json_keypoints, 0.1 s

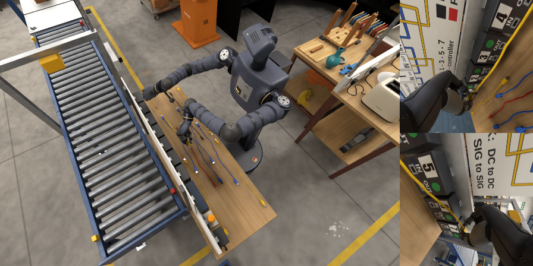R 601 -367 203, 8 -67 -74, 99 12 0, 4, tips 15 34 125, 15 61 126, 7 45 64, -10 43 57, -22 41 52. L 542 71 201, -2 66 -75, -100 -4 -1, 4, tips 12 -32 125, 17 -56 126, 7 -45 62, -10 -43 56, -22 -42 51. Base. Camera 734 558 1227, -24 -43 -87, -85 52 -2
{"right": {"points": [591.8, -286.9, 291.4, 589.1, -368.5, 202.7, 612.5, -365.8, 202.6], "thumb": [14.9, 34.2, 124.6], "index": [15.4, 60.7, 126.0], "middle": [6.8, 44.9, 63.8], "ring": [-9.7, 43.0, 57.0], "little": [-21.6, 41.0, 52.1]}, "left": {"points": [545.2, -9.2, 290.3, 530.4, 70.1, 200.6, 554.4, 71.1, 200.7], "thumb": [12.1, -31.6, 124.7], "index": [16.8, -56.3, 126.1], "middle": [6.7, -44.9, 62.5], "ring": [-9.6, -42.8, 55.8], "little": [-21.9, -41.7, 51.2]}, "base": [0.0, 0.0, 0.000]}

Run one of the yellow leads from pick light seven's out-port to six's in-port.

{"right": {"points": [589.8, -291.2, 291.3, 589.2, -372.2, 202.2, 609.1, -369.9, 202.2], "thumb": [15.9, 42.8, 122.4], "index": [16.5, 51.8, 123.6], "middle": [6.7, 44.3, 63.4], "ring": [-9.8, 43.1, 56.9], "little": [-21.7, 41.6, 51.4]}, "left": {"points": [543.9, -13.4, 290.7, 531.3, 66.3, 201.4, 551.3, 67.1, 201.5], "thumb": [16.4, -51.6, 118.3], "index": [19.1, -39.5, 119.6], "middle": [6.7, -44.9, 62.3], "ring": [-9.8, -42.2, 56.0], "little": [-21.5, -41.3, 51.2]}, "base": [-0.1, 0.0, -0.064]}
